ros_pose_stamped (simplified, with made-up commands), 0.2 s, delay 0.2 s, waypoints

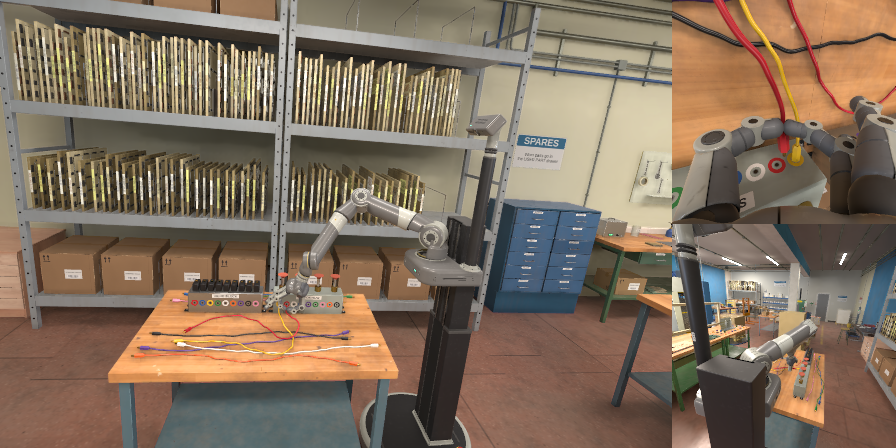R 732 -53 67, 38 -2 -93, 92 -5 38, 0, tips 0 -13 159, 30 95 177, 0 9 161, -30 94 177. Base. Camera 830 1588 925, -18 -95 -24, -98 16 8
pose: {position: {x: 0.7319, y: -0.0529, z: 0.0675}, orientation: {x: 0.712, y: 0.675, z: 0.134, w: 0.139}}
gripper: {position: 0.0000}
thumb: {thumb_x: 0.0000, thumb_y: -0.0127, thumb_z: 0.1588}
index: {index_x: 0.0303, index_y: 0.0947, index_z: 0.1767}
middle: {middle_x: 0.0000, middle_y: 0.0089, middle_z: 0.1613}
ring: {ring_x: -0.0303, ring_y: 0.0944, ring_z: 0.1767}
base: {forward: 0.0000, left: 0.0000, turn_left: 0.000}

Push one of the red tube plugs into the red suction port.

pose: {position: {x: 0.7325, y: -0.0697, z: 0.0575}, orientation: {x: 0.713, y: 0.675, z: 0.134, w: 0.137}}
gripper: {position: 0.0008}
thumb: {thumb_x: 0.0000, thumb_y: 0.0026, thumb_z: 0.1484}
index: {index_x: 0.0303, index_y: 0.0946, index_z: 0.1767}
middle: {middle_x: 0.0000, middle_y: -0.0154, middle_z: 0.1439}
ring: {ring_x: -0.0303, ring_y: 0.0944, ring_z: 0.1768}
base: {forward: 0.0000, left: 0.0000, turn_left: -0.001}
